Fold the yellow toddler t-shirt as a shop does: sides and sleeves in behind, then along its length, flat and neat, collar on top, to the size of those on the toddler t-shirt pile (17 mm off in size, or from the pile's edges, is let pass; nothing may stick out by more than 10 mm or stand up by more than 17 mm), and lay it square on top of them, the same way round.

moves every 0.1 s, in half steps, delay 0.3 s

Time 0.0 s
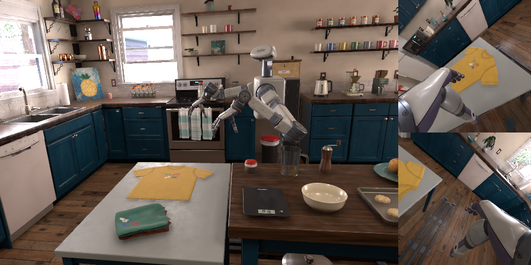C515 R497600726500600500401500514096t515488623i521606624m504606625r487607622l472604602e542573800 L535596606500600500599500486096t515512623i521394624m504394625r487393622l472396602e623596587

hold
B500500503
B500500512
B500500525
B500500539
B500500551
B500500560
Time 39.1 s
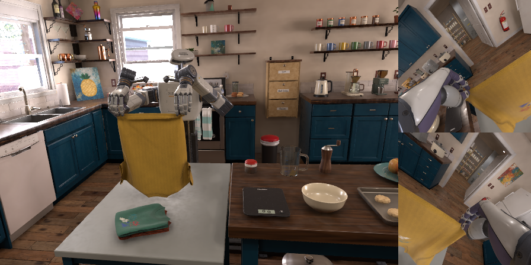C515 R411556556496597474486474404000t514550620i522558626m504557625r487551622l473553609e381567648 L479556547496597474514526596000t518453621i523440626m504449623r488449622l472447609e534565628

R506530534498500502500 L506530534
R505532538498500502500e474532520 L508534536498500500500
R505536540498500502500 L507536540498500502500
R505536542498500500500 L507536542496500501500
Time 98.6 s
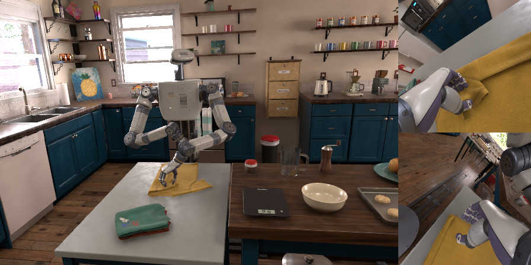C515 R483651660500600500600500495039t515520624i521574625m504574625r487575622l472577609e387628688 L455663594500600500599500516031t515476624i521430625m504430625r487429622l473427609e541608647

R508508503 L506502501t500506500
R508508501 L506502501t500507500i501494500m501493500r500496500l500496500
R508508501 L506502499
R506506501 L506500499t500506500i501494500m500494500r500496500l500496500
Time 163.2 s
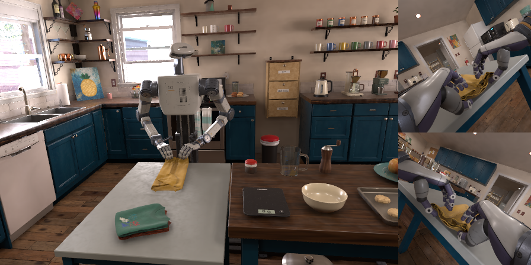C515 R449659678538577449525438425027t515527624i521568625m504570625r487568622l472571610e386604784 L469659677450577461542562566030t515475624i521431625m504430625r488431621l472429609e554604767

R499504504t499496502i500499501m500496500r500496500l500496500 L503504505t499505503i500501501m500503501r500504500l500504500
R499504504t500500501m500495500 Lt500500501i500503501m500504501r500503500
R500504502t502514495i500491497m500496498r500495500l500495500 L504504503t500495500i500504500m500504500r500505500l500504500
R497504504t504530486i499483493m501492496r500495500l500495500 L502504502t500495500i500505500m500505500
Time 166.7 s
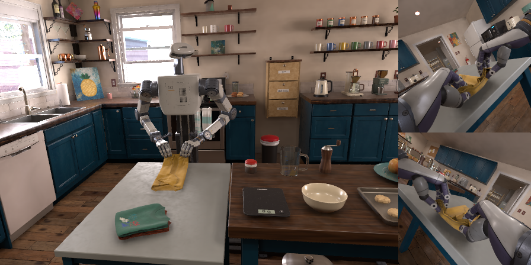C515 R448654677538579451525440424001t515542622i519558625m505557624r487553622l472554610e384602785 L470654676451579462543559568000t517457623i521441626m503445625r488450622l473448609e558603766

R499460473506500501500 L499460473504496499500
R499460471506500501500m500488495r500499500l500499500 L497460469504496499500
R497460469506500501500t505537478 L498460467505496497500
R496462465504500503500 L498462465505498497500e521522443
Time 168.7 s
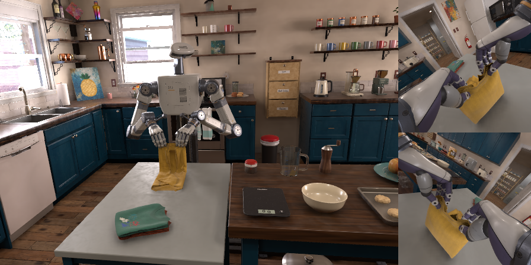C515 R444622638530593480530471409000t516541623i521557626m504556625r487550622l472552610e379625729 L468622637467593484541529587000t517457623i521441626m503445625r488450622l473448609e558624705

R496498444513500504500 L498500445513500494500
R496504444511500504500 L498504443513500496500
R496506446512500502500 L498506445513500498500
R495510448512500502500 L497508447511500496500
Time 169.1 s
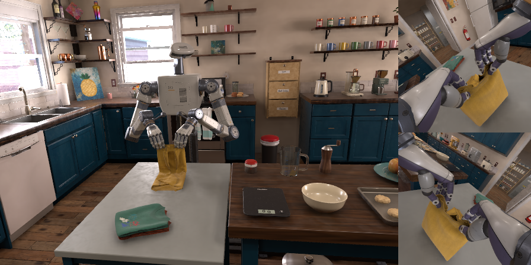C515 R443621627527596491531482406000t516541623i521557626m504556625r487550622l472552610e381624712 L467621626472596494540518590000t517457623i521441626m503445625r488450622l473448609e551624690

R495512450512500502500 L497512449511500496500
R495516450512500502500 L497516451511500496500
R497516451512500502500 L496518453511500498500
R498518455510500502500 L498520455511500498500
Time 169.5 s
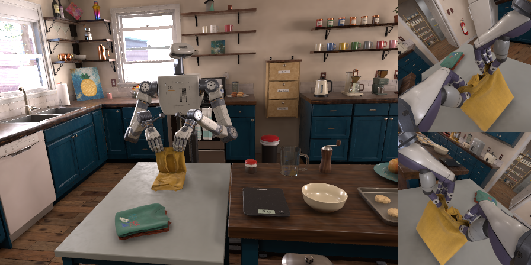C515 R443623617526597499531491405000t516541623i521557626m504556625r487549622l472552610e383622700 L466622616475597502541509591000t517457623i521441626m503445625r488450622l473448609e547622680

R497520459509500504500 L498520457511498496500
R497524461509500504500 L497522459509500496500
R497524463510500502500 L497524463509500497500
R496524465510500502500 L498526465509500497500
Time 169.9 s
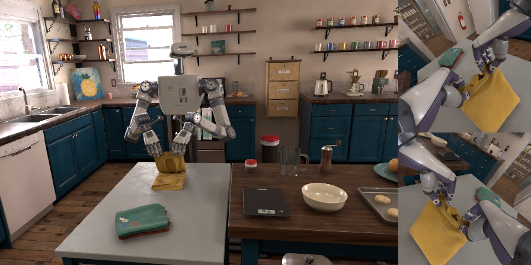C515 R442626608525597507531499405000t516541623i521556626m504556625r487549622l472552610e385619691 L466626607476597509541501591000t517457623i521441626m503445625r488450622l473448609e543619673

R496524467510500502500 L500526467509500497500
R497524469508500501500 L499526469509500497500
R497526473506502501500 L499526473507500497500
R498526475506502503500 L498526475507500497500
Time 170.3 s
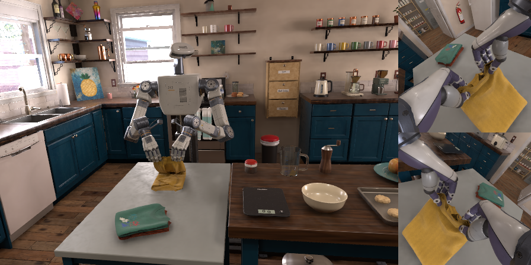C515 R441631601523596514531506405000t516541623i521556626m504556625r487549622l472552610e387617685 L465631600478596516541494591000t517457623i521441626m503445625r488450622l473448609e539617668

R498524479506500503500 L500526480
R500522480506500501500 L500524480504498499500
R499522486504500501500e498492487 L499522484504498499500
R498514489
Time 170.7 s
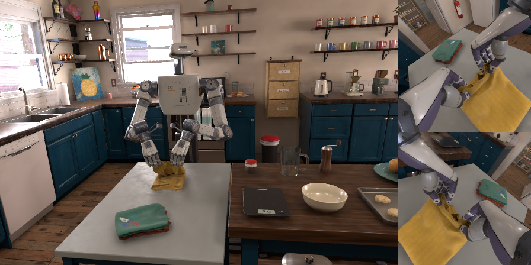C515 R441635596522596518531510405000t516541623i521556626m504556625r487549622l472552610e390615681 L465635595480596520541490591000t517457623i521441626m503445625r488450622l473448609e537616665

L500504498
hold
hold
hold
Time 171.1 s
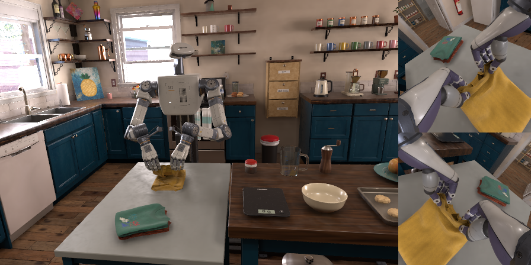C515 R441639593522595520531513406000t516541623i521556626m504556625r487549622l472552610e390613678 L464639592480595523540487591000t517457623i521441626m503445625r488450622l473448609e535615663

hold
R500502500502500500500 L500502498
R499508496506500501500e498492489 L501510494504502499500
R500518490510498502500e495482481 L500518490509502497500
R499530484514498503500e495474471 L497530483515502495500
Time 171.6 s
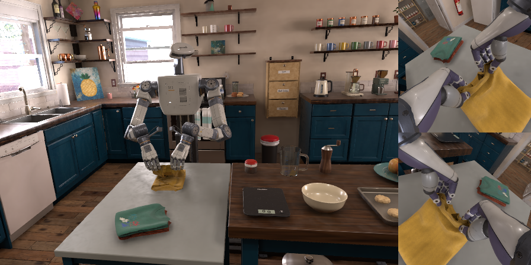C515 R441639593522595520531513406000t516541623i521556626m504556625r487549622l472552610e390613678 L464639592480595522540487591000t517457623i521441626m503445625r488450622l473448609e535615663

R498536479516498503500e506474467 L495536481517502495500e487478469
R498540479518500503500 L497540481517502495500e494472464
R499538484518500503500 L501536482515500495500e494474468
R498534487513500504500 L501534486515500497500
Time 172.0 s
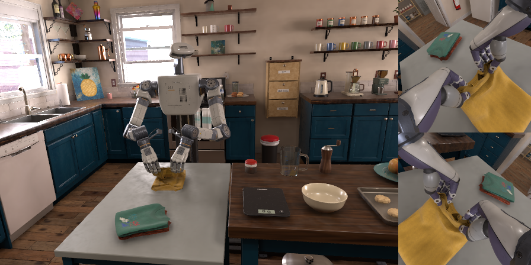C515 R441643591520594527531520407000t516541623i521556626m504556624r487549622l472552610e390610675 L464643590483594529540480589000t517457623i521441626m503445625r488450622l473448609e533614661

R500530490512498502500 L500530490513500498500
R497528491512498502500 L499530492511500498500
R499528492510500502500 L499528494511500498500
R499528494510500502500 L501528494511502498500
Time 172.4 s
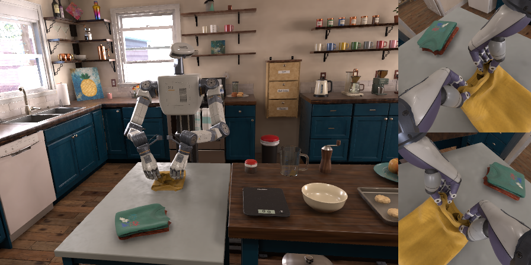C515 R440651589518591537531531410000t516541623i521556626m504556624r487549622l472552610e393607669 L464650587485591540540469586000t517457623i521441626m503445625r488450622l473448609e531609655

R499524496508500501500 L501524496509502497500
R499518496508500501500 L501518496506500499500
R498516498506500501500 L500514498506500499500
L500508498
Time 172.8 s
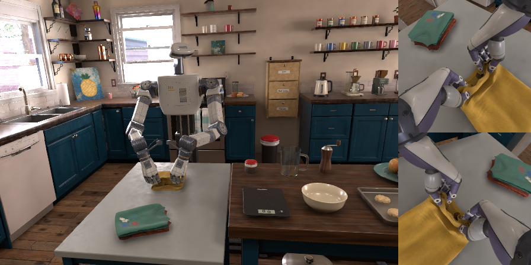C515 R440656587518588544531538413000t516541623i521556626m504556624r487549622l472552610e397604665 L464656586487588546540462583000t517456623i521441626m503445625r488450622l473448609e527607653

hold
hold
L502500500
hold
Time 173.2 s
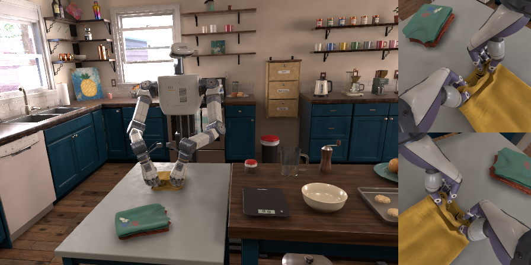C515 R440659587518586547531541414000t516541623i521556626m504556624r487549622l472552610e399602663 L464658586487586549540459582000t517456623i521441626m503445625r488450622l473448609e524606651

hold
R499500496 L501500496
R499502494 L501500492
R498500489 L500500490
R498502489 L500500488
R498500489 L502502490
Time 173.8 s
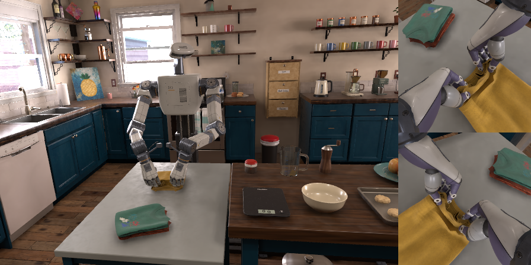C515 R440658587517586547531540414000t516541623i521556626m504556624r487549622l472552610e399602663 L464658586487586549540459582000t517456623i521441626m503445625r488450622l473448609e524606651

R499502492t505538478 L501502492t504464478
R499498494t504530485i499480492m501492497r500502500l500501500 L501500494t503473485i499521491m502508496r500498500l500498500
Rt501510496i500494497m500499499r500508500l500505500 L501498496498500500500t500493497i499509497m502501499r500493500l500494500
R498498498498500500500t499495500i500502499m500504500r500510500l500508500 L500496498t498508501i498500499m501496500r500492500l500493500
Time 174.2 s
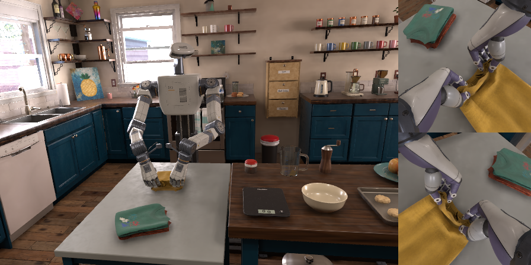C515 R440659585518586547531540414000t516541623i521556626m504555624r487549622l472552610e401600661 L464659584487586549540459582000t517456623i521441626m503445625r488450622l473448609e523604650

R498498498496500499500t499492501i500504499m500505500r500508499 L500496498496500501500t496511502i497499499m500494501r500491500l500493500
R498496498496500497500t499489501i500506500m500507501r500508500l500508500 L501496496t496514501i498496498m500492500r500492500l500493500
R500496498496500497500t499490501i500507500m500506501r500507500l500507500 L501498496495500503500t497512501i498495499l500493500
R501496496496500497500t500494500m500505500r500506500l500507500 L498498498t499507500i499494500m500495500r500494500l500493500
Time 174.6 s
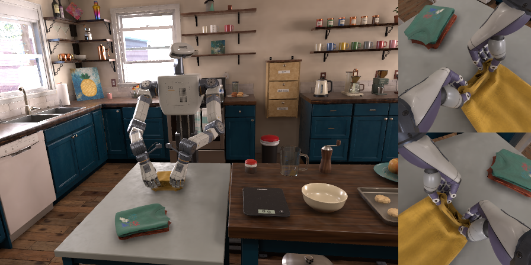C515 R440658584518587546531540414005t516538623i521558625m504558625r487557622l472558610e401600661 L464658583487587548540460582004t517461623i522441626m504442625r488443622l473442609e523604650

R501498496494500499500t500496500i500504500m500504500r500505500l500507500 L500498498495500503500i500495501m500496500r500495500l500493500
R499498494492500499500 L499498496493500503500t501501500
R499500492490500498500t500497500i500503500m500503500r500503500l500504500 L499500492491500503500t501502500i501497500m500497500r500497500l500496500
R500500490488498498500r500502500 L500498490489500502500r500498500
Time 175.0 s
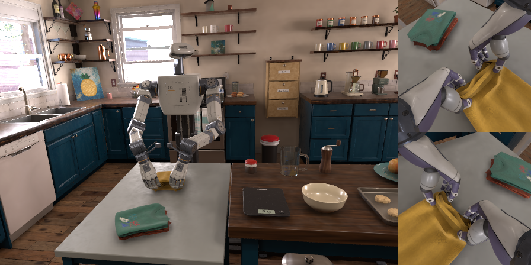C515 R440658583519588544532537413023t515528624i521565625m504565625r487565621l472566610e400600662 L464658582486588546541463584023t514473624i520435625m504435625r488435622l472433609e524605650

R500500488488498498500t500497500i500503500m500503500r500503500l500503500 L500498488487500502500t500503500i500497500m500497500r500497500l500497500
R498500487486500497500 L501498486485502503500
R499498486486500497500t500497500i500503500m500503500r500503500l500503500 L501500486485502503500t500503500i500497500m500497500r500497500l500497500
R498500489488500500500 L500500488487500504500
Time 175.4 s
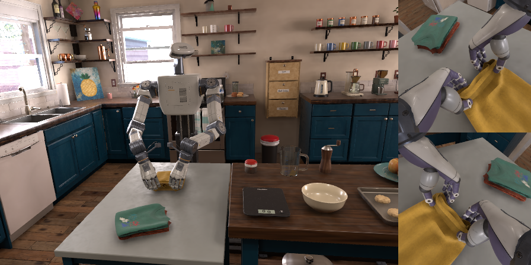C515 R440658581520590538533530411029t515525624i521568625m504568625r487569622l472571610e399602663 L464657580484590540541469586028t515475624i521432625m504431625r488431622l472429609e525606651

R499500492490498498500 L499500492491500503500
R501500496
R500500498498500500500
hold
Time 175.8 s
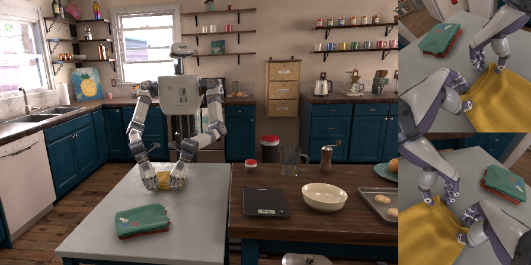C515 R439658579520593530533522408035t514522624i521572625m504572625r487572622l472574610e398603664 L464657577482593532542478588034t515478624i521429625m504428625r488428622l472426609e527607653

hold
hold
hold
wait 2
R506500501496504497500 L502500500496496501500
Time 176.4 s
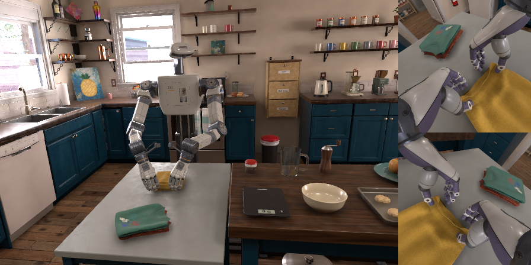C515 R439658578521594529534521408035t514522624i521572625m504572625r487572622l472574610e398604665 L464657577482593531543479588035t515478624i521428625m504428625r488428622l472426609e527607653

R513498504493510495500 L506498501493490505500
R519498508489514494500 L509496504488486508500
R525496509487518492500 L511494504486482510500
R527496509485518491500 L513494504486482510500
R529498509485518491500 L514494503488482510500
R526498505487514492500 L512496502490486508500
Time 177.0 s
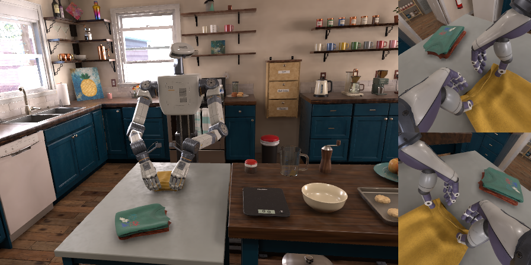C515 R442657579524594523529516406035t514522624i521572625m504572625r487572622l472574610e397607668 L464657577478594526538484591035t515478624i521428625m504428625r488428622l472426609e529610656

R522500502491510494500 L508498501493490507500
R517502497496506497500 L505500497495494503500
R513508494 L503502494
R510512490 L503504492
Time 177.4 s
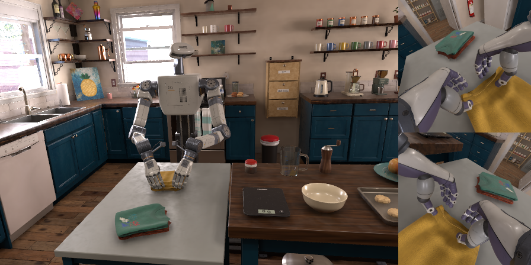C515 R447657580532594511518505402035t514522624i521572625m504572625r487572622l472574610e398613675 L467656577469594515528494596035t515478624i521428625m504428625r488428622l472426609e534615663

R506512487 L502504490
R505508485 L502502490
R501504482 L500502488
R499504482 L500504488
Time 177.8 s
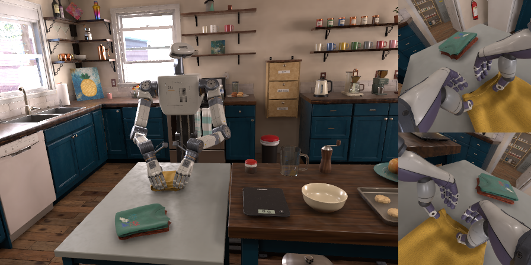C515 R450658579533594509516504401035t514522624i521572625m504572625r487572622l472574610e400614675 L467656576468594512525496597035t515478624i521428625m504428625r488428622l472426609e534615664

R500504480 L501504486
R501502482 L502506488
R501502486 L502506490
R499508492 L501512494
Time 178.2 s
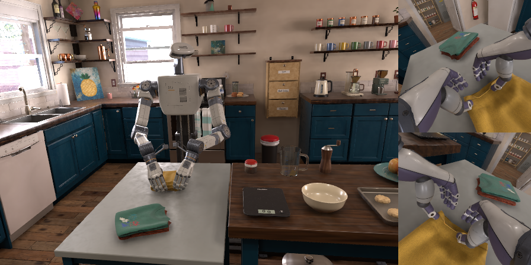C515 R451659575533594509516504401035t514522624i521572625m504572625r487572622l472574610e402612672 L468657574468594512526497597035t515478624i521428625m504428625r488428622l472426609e533614662

R499512494 L501516496
R499514496 L500520498
R499512496 L500518498
R500498498 L500504498
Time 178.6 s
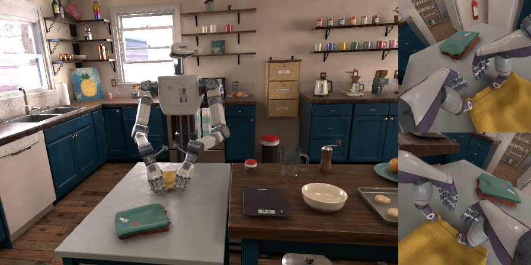C515 R451660572533594509516504401035t514522624i521572625m504572625r487572622l472574610e404610670 L468658572468594512526496597035t515478624i521428625m504428625r488428622l472426609e532614661

R500482500 L500486498
R498466502 L502466498
R496456501 L504458501
R496452499 L504454501
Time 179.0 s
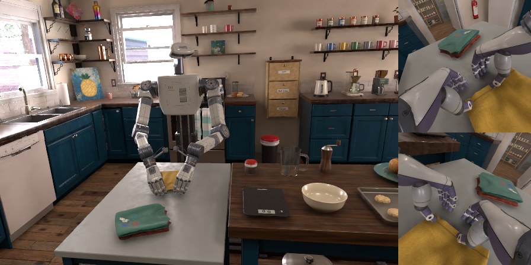C515 R451662571533594509516504401035t515522624i521572625m504572625r487572622l472574610e405609669 L468661572468594512526496597035t515478624i521428625m504428625r488428622l472426609e531614661

R496454499 L504456501
R498460500 L502460498
R498468500 L502470498
R500482500 L500484500
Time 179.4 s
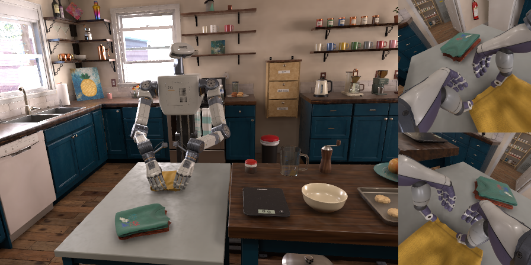C515 R450654572533594509516504401035t514522624i521572625m504572625r487572622l472574610e402609669 L468654572468594512526497597035t515478624i521428625m504428625r488428622l472426609e533613660

hold
R500498500
hold
hold
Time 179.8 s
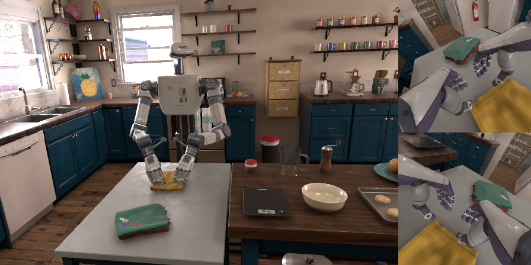C515 R450648572533594509516504401035t514522624i521572625m504572625r487572622l472574610e401608669 L469648571468594512526496597035t515478624i521428625m504428625r488428622l472426609e534612659

hold
R496498509i500501500m500501500r500501500l500501500 L499500506498500500500
R492496521498498500500t501499500m500502500r500502500l500502500 L500498512494500499500
R486496532496496499500i500501500e467518526 L500500520492498497500
R483494540t500498500i500502500e452514528 L500500524491498496500
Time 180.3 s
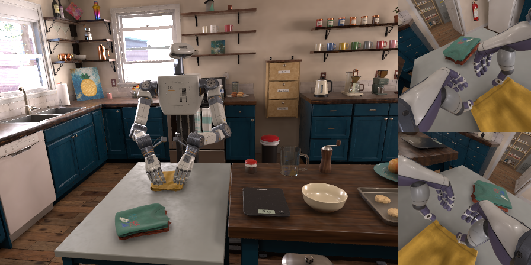C515 R450648572533594509516504401035t514522624i521572625m504572625r487572622l472574610e401608669 L469648571468594512526496597035t515478624i521428625m504428625r488428622l472426609e534612659

R480490545496496499500i500501500e443510532 L499500528489498496500
R478490553t500498500i500502500m500501500r500501500l500501500e444514539 L498500532487498496500
R477490559496494497500i500501500 L497500536485498495500
R474490562496494497500t500498500i500501500m500502500r500502500l500502500 L497500540483496493500
